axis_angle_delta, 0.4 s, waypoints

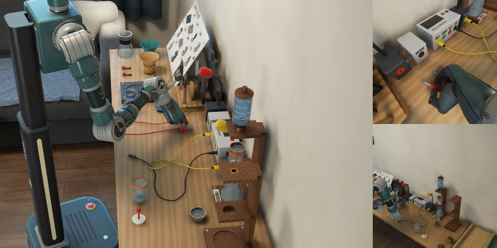R 518 -78 791, 47 35 -81, 12 -93 -33, 3, tips 18 33 106, 20 58 108, 7 45 63, -10 42 56, -22 42 51. Base. Camera -358 -1776 2175, 38 71 -59, 90 -44 4

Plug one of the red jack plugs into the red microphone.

position: 1.4 0.6 0.7; rotation: 0.76 0.12 -0.64 16.1; gripper: 0.0; thumb: 0.1 0.5 -0.2; index: 0.1 -0.8 -0.4; middle: 0.0 0.0 0.0; ring: 0.0 0.1 -0.1; little: 0.1 -0.1 0.1
base: 0.0 0.0 0.0
